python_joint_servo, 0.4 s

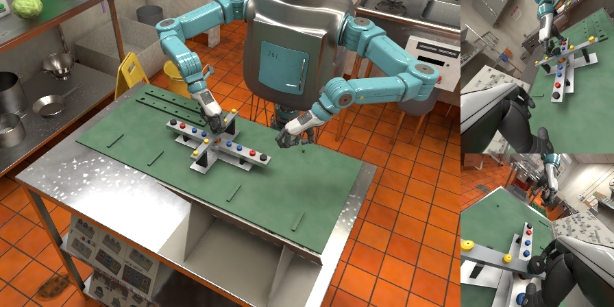R joints 86 33 -76 88 89 -61 -13, 545 -70 109, -1 0 -100, 42 91 0, 33, tips 15 15 109, 16 82 110, 6 43 74. L joints 94 57 -83 103 89 -58 1, 528 216 140, 0 0 -100, -71 71 0, 28, tips 16 -17 107, 16 -77 107, 6 -43 74. Torso joints 308. Base. Camera 1410 472 978, -63 -34 -70, -49 87 1
right.servo_j([1.504, 0.569, -1.328, 1.539, 1.547, -1.071, -0.227])
right.gripper.move(0.033)
right.move_thumb(0.015, 0.015, 0.109)
right.move_index(0.016, 0.082, 0.110)
right.move_middle(0.006, 0.043, 0.074)
left.servo_j([1.649, 1.000, -1.447, 1.806, 1.552, -1.014, 0.023])
left.gripper.move(0.028)
left.move_thumb(0.016, -0.017, 0.107)
left.move_index(0.016, -0.077, 0.107)
left.move_middle(0.006, -0.043, 0.074)
torso.move(0.308)
base.move(0.000, 0.000, 0.000)

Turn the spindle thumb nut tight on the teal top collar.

right.servo_j([1.478, 0.688, -1.301, 1.627, 1.566, -1.083, -0.256])
right.gripper.move(0.032)
right.move_thumb(0.015, 0.015, 0.108)
right.move_index(0.014, 0.081, 0.109)
left.servo_j([1.648, 1.002, -1.446, 1.808, 1.553, -1.013, 0.022])
